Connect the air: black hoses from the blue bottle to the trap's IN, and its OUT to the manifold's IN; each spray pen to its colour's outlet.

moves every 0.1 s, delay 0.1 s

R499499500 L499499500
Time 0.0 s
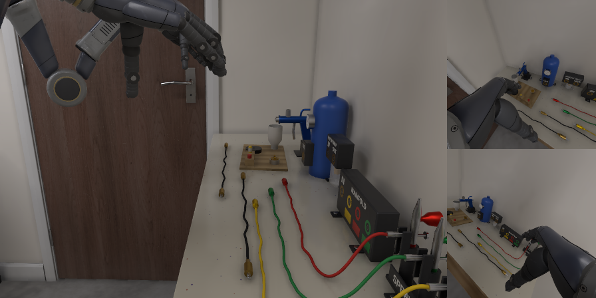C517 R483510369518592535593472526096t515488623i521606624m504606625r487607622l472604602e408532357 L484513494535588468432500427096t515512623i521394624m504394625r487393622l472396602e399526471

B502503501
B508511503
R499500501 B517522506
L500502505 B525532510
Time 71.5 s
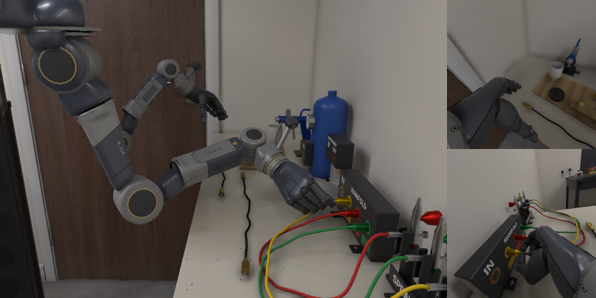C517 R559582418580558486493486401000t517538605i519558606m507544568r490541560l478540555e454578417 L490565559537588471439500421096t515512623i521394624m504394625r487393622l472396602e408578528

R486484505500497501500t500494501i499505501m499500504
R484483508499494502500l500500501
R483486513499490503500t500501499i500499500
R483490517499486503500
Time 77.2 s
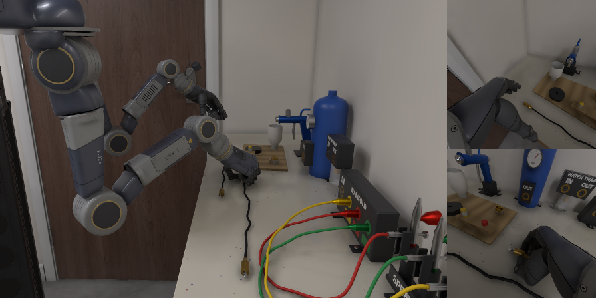C517 R514595485500590544600500500001t518534605i519557607m506543571r490540564l479539557e434583414 L490565559537588471439500421096t515512623i521394624m504394625r487393622l472396602e408578528

Rt503526483i505476482m500500497r500500497
R500499500t503523485i505477484m500500497r500500497l500500498
Rt504526482i506474480m500500497r500500497l500500498
Rm500500497l500500498
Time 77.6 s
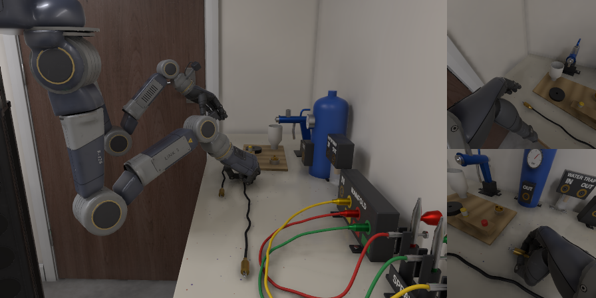C517 R514595485500590544600500500001t518535605i519557607m506543568r490540560l479540555e434583414 L490565559537588471439500421096t515512623i521394624m504394625r487393622l472396602e408578528

R499498500t503522486i505477484m500500497r500501497l500501498
R499496500t502518489i504481488m501500497l500501498
R499492499t501514492i503484491m501500497r500501497l500501498
R499488499500502500500t501513493i503485491m500501498
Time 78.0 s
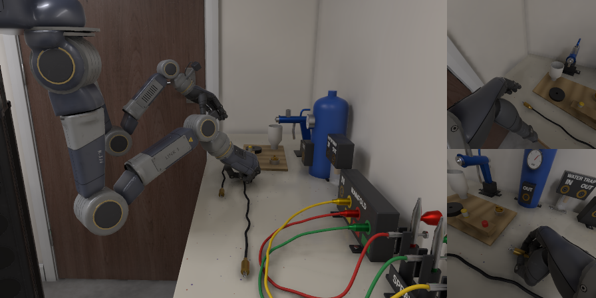C517 R514595485500590544600500500001t518535606i519558608m506544564r491541557l479541552e435583414 L490565559537588471439500421096t515512623i521394624m504394625r487393622l472396602e408578528

R499483500500506500500r499501499l500501499
R500478501500510500500
R501473503500513500500
R502470504499515501500m500501500r500502500
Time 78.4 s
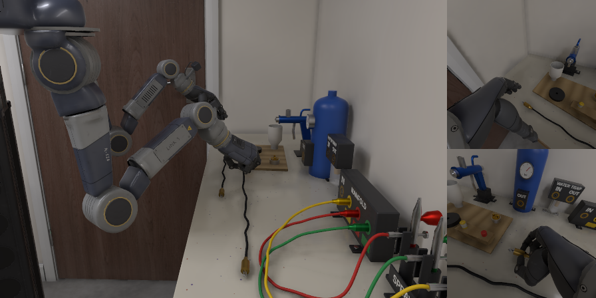C517 R514588485504590544600500491002t517534606i519558608m506544562r490542556l478542551e439583415 L490565559537588471439500421096t515512623i521394624m504394625r487393622l472396602e408578528

R504467506499517501500t502515491i503483489
R506466508499518501500t503518489i504481487
R506466508499518501500t503521487i504478484
R507467506499518501500t503524484i505476481
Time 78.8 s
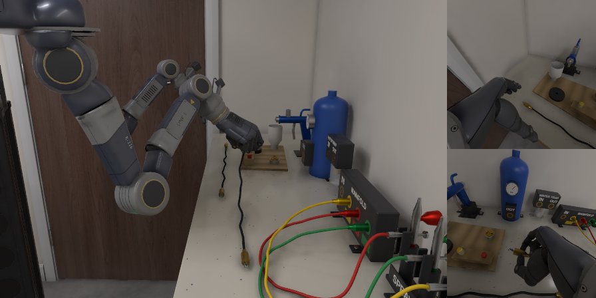C517 R517572488514590540593501464002t518534606i519557608m506545562r490543556l478542551e455578422 L490565559537588471439500421096t515512623i521394624m504394625r487393622l472396602e408578528

R509472501499518501500t504526482i506474479
R511480494499518501500t503523485i505477483e523482517
R514489485499518501500t503519488i504480486r500500499
R516497477499518500500t502515492i503484490m500500499l500501499
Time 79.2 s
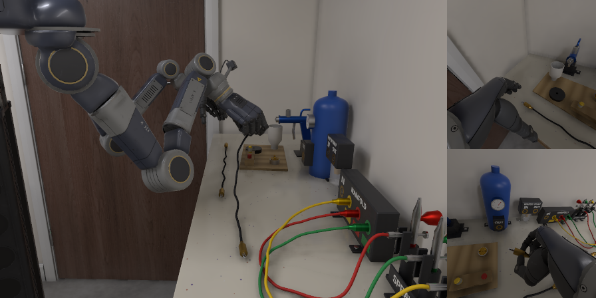C517 R521562488524591534580502439002t518535606i519557608m506545562r490543556l478542551e468569433 L490565559537588471439500421096t515512623i521394624m504394625r487393622l472396602e408578528

R518502473499518500500t502513493i503485491e499499503
R519505470499518501500m500500501e495502505
R519506470499518501500m500500501l500499501e495502505
R520506469499518501500e498500504
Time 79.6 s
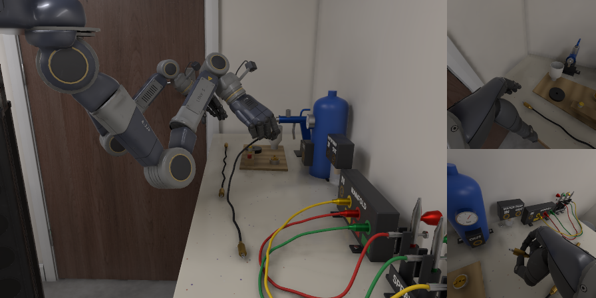C517 R530563475530592525560502420002t518534606i519557608m506545562r490543555l478543550e468568435 L490565559538588471439500421096t515512623i521394624m504394625r487393622l472396602e408578528

R520506470499518500500e501498503
R520506470499518500500e504497502
R519506472499518501500r500500501l501500500e506495503
R519506475499518501500e508492505
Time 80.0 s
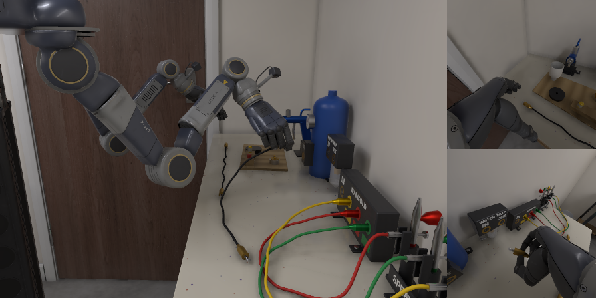C517 R540566462535593515536501407002t518534606i519557608m506545562r490543555l477542551e469567436 L490565559537588471439500421096t515512623i521394624m504394625r487393622l472396602e408578528

R519506480499518500500
R518506486499518500500
R516507492499517500500
R513506497499514500500
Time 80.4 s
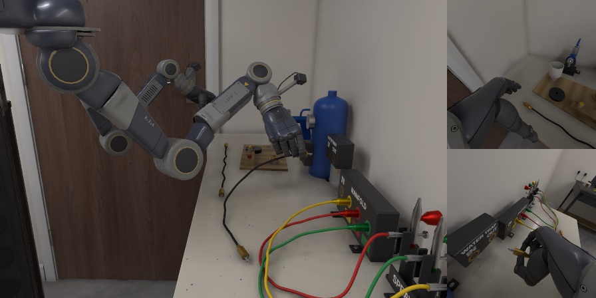C517 R548569454536593504509501400002t518534606i519557608m506545562r490543556l478542551e473563439 L490565559537588471439500421096t515512623i521394624m504394625r487393622l472396602e408578528

R509504499500511500500
R506503500500507500500
R503501500500504500500
hold
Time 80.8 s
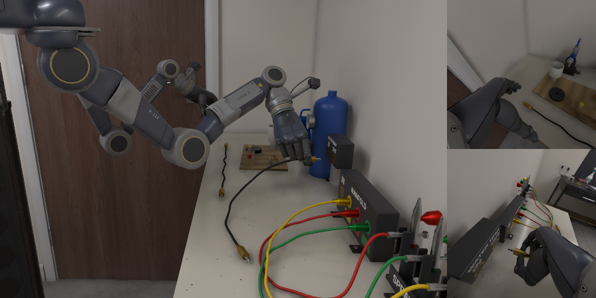C517 R552571454536593498495500400002t518534606i519557608m506545562r490543556l478542551e477558442 L490565559537588471439500421096t515512623i521394624m504394625r487393622l472396602e408578528

hold
R499500499
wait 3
R502499500
R505499500500501500500
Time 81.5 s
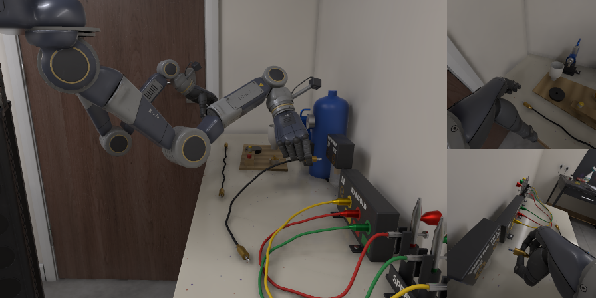C517 R553571454536593498494500400002t518534606i519557608m506545562r490543556l478542551e477557443 L490565559537588471439500421096t515512623i521394624m504394625r487393622l472396602e408578528

R508499499500502499500
R510499499
R511499499500501499500
R511499499
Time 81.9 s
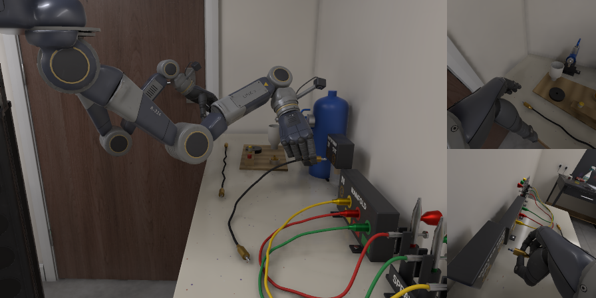C517 R556571454537593497492500400002t518534606i519557608m506545562r490543556l478542551e479554444 L490565559537588471439500421096t515512623i521394624m504394625r487393622l472396602e408578528

R509499499500501499500
R506499499
R504499500500500500500
R503499500
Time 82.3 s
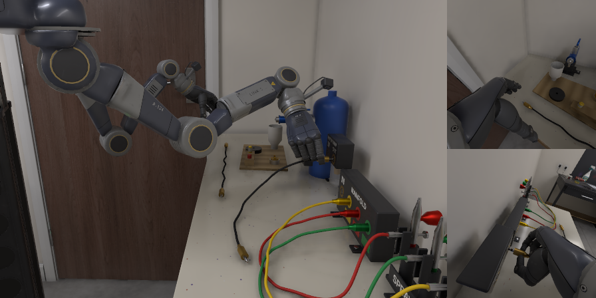C517 R560571454538593496491500400002t518534606i519557608m506545562r490543556l478542551e481551444 L490565559537588471439500421096t515512623i521394624m504394625r487393622l472396602e408578528

Rt502515492i504483489
Rt502518490i504481486
R501500499t503521487i505478483
Rt504524485i506476481
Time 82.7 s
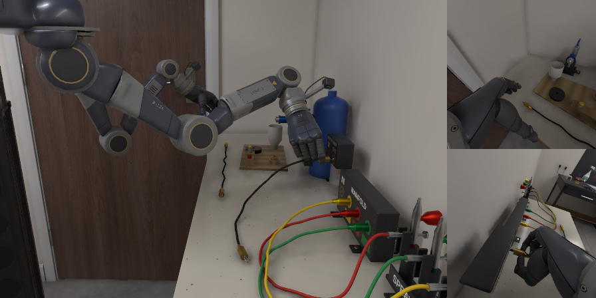C517 R561571454537593496491500400002t517534606i518557608m506545562r490543556l478542551e482550445 L490565559538588471439500421096t515512623i521394624m504394625r487393622l472396602e408578528

Rt504526482i506475478
Rt505529479i507473476
R501499499
R503499499t505528480
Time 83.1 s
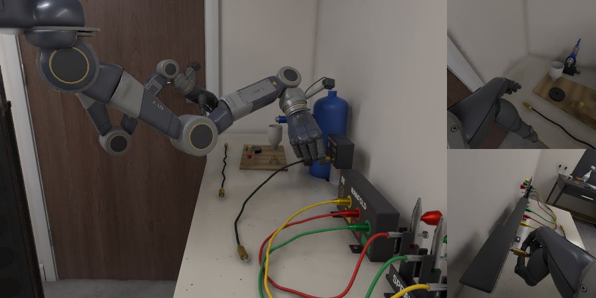C517 R561571454537593496491500400002t517535605i519557607m506545562r490543556l478542551e482550445 L490565559537588471439500421096t515512623i521394624m504394625r487393622l472396602e408578528

R505499498
R506498498
R506497499
R505498501
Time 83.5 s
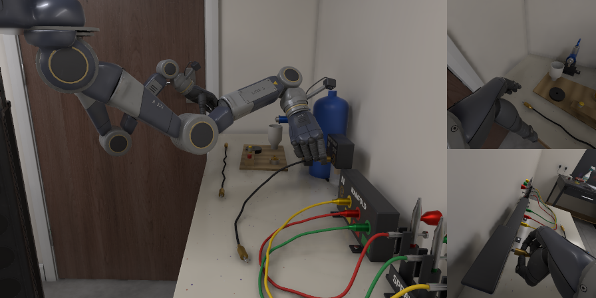C517 R562571453537593496491499400001t516536605i518558607m506545562r490543556l478542551e482550445 L490565559538588471439500421096t515512623i521394624m504394625r487393622l472396602e408578528

R504500501
hold
R504500500
R505499499
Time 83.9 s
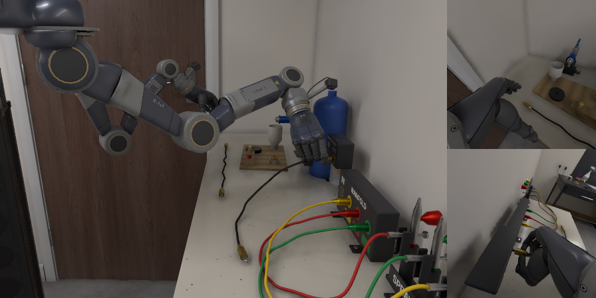C517 R563571454537593496491499400001t516536605i518558607m506545562r490543556l478542551e483549445 L490565559538588471439500421096t515512623i521394624m504394625r487393622l472396602e408578528

R506498499
R503498499
R500499499
R499499498
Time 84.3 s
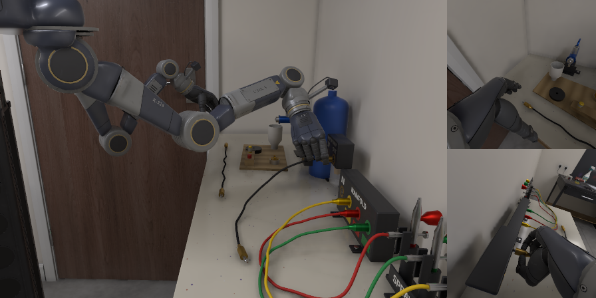C517 R563571454537593496491500400001t515536605i518558607m506545562r490543556l478542551e483549445 L490565559538588471439500421096t515512623i521394624m504394625r487393622l472396602e408578528

hold
hold
Rt505521487i505477484
Rt502508496i502491496
R499499499500500499500t500499500i500501500
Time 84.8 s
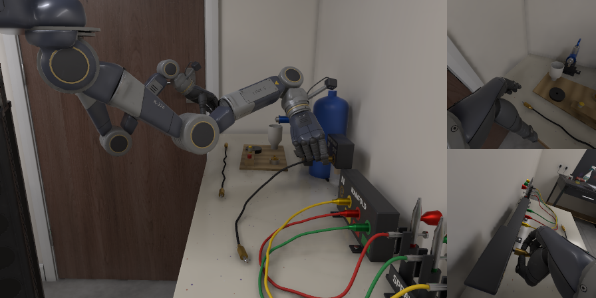C517 R563571454537593496491500400001t516536605i518558607m506545562r490543556l478542551e482549445 L490565559538588471439500421096t515512623i521394624m504394625r487393622l472396602e408578528

R499499499500500496500t500498500i500502500
R496500499499500491500t500497500i499502499
R493501499499499486500t500496501i499503499
R491501500499499483500t500496500
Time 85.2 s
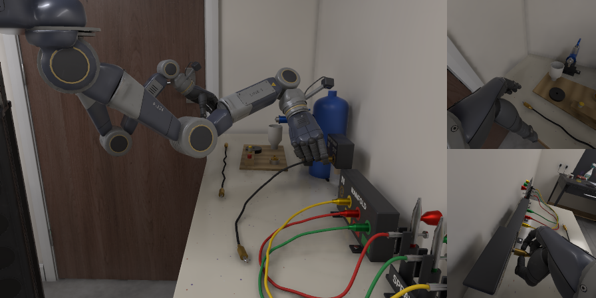C517 R562571453544590496491500400005t516533606i518561608m506545562r490543556l478542551e480553444 L490565559537588471439500421096t515512623i521394624m504394625r487393622l472396602e408578528

R491501500498499482500t500498499m500500501r500499501l500500501
R492501500498499482500t501499500m500499505r500498504l500498504
R492501500499499482500i500501501m500498507r500499503l500499503
R495501500499500482500m500498508r500499506l501498505
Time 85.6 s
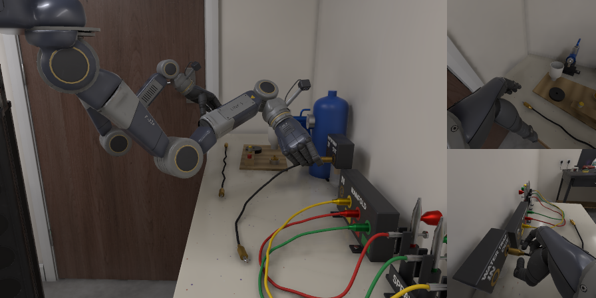C517 R560571453563578495493500400010t516530605i518563607m506545563r490542556l478542551e472564439 L490565559537588471439500421096t515512623i521394624m504394625r487393622l472396602e408578528

R497501500499500484500m500500506r500499505l501500503
R499500500499499490500m500500504r500500504l500500503
R499500499r499500503l500500502
Rm500500502r499500504
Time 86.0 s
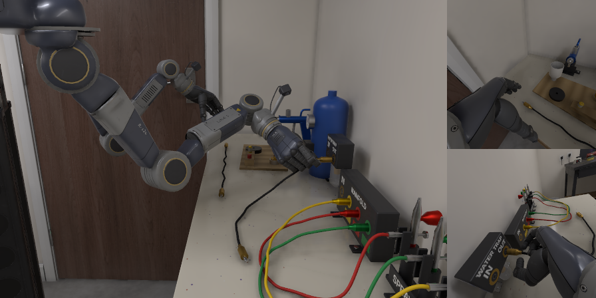C517 R559571454580559495494500400010t517529606i518564608m506543572r490541563l478540557e466569436 L490565559537588471439500421096t515512623i521394624m504394625r487393622l472396602e408578528

Rl500500501
Rm500501502r500499503l501500501
hold
hold
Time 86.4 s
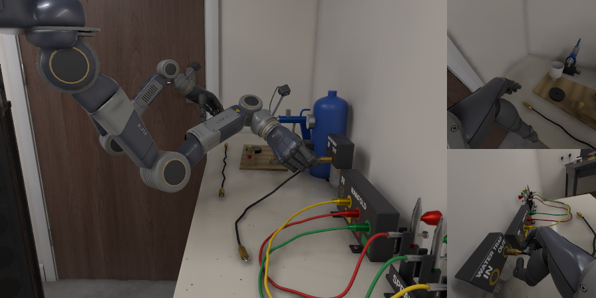C517 R559571454581559495494500400010t517529606i518564608m506543574r490540567l478540559e466570436 L490565559537588471439500421096t515512623i521394624m504394625r487393622l472396602e408578528

R499500498t500504500i500496500r500500499
R499500497501501500500t500505500i500495500m499500500
Rt501504500i501495500m499500500r500501498
Rt501502500i501495500m500500499
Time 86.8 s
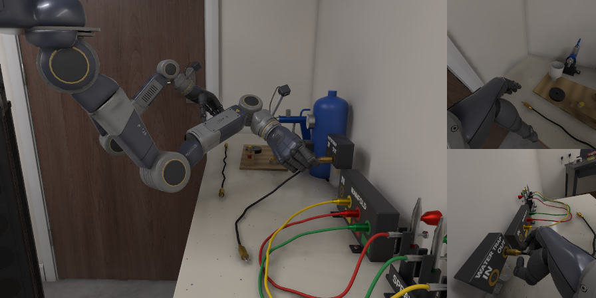C517 R559571453581559495493500400005t517532606i518561608m506544574r490540567l479540559e466570435 L490565559537588471439500421096t515512623i521394624m504394625r487393622l472396602e408578528

R499500499t500501500i500495500m501500500
Rt500502500i500495500
Rt500503500i501495500m500500501
Rt500503500i500499500
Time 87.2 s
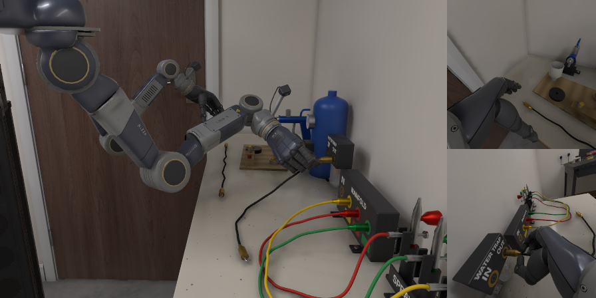C517 R559571453580559494493500400000t518535606i518556608m507543574r490540566l479540559e466570435 L490565559537588471439500421096t515512623i521394624m504394625r487393622l472396602e408578528

Rt501511494i502488493m500500499r500500499l500500499
Rt503522484i505478482m500500497r500500497l500500498
Rt505530475i507472473l500500497
Ri506471473m500500497r500500497
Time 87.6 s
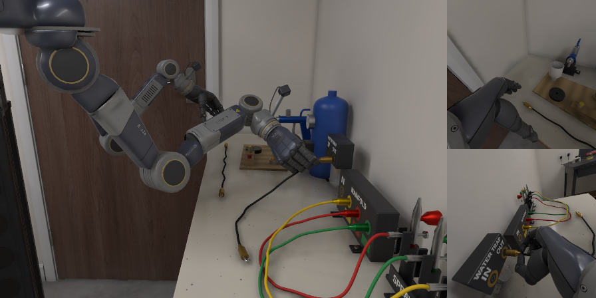C517 R559571453580559494493500400000t517537606i520555609m507543573r490540565l479540558e466570435 L490565559537588471439500421096t515512623i521394624m504394625r487393622l472396602e408578528

Rm500500497r500500497l501501498
Ri508471473m500500497l501501498
Rt506529475m500500497r500500497l500501498
hold
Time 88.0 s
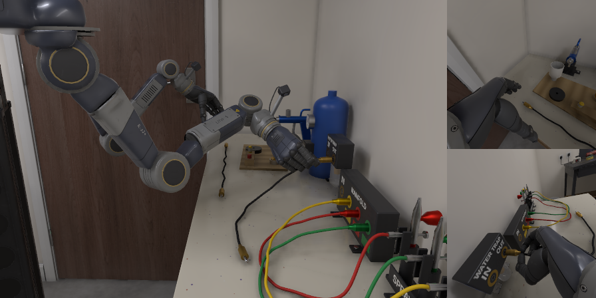C517 R559571453580559495493500400000t517538606i519555609m507543569r490540561l479540555e465570435 L490565559537588471439500421096t515512623i521394624m504394625r487393622l472396602e408578528

Ri508470472m500500497r500501497l500500498
hold
Rm500500497r500501498l500501498
hold
